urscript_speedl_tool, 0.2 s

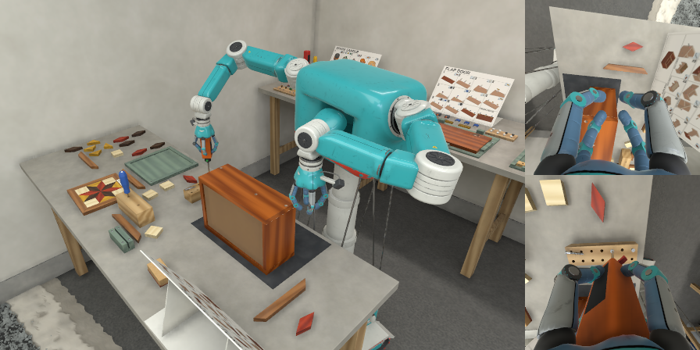R -259 771 1465, 1 100 1, 100 0 -7, 35, tips 0 -23 122, 24 0 122, 0 25 123, -24 0 122. L 116 617 837, -1 100 -1, 8 0 -100, 30, tips 0 22 123, 21 0 123, 0 -21 123, -21 0 123. Base. Camera 967, -1 52 85, 100 2 0

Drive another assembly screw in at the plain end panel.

speedl(in_tool([0.007, 0.003, 0.000, 0.00, 0.00, 0.00]), a=5) # right
rq_move(215) # right
set_thumb([0.000, 0.000, 0.000]) # right
set_index([0.000, 0.000, 0.000]) # right
set_middle([0.000, 0.000, 0.000]) # right
set_ring([0.000, 0.000, 0.000]) # right
speedl(in_tool([0.000, 0.000, 0.000, 0.00, 0.00, 0.00]), a=5) # left
rq_move(195) # left
set_thumb([0.000, 0.000, 0.000]) # left
set_index([0.000, 0.000, 0.000]) # left
set_middle([0.000, 0.000, 0.000]) # left
set_ring([0.000, 0.000, 0.000]) # left
set_base([0.000, 0.000, 0.00])
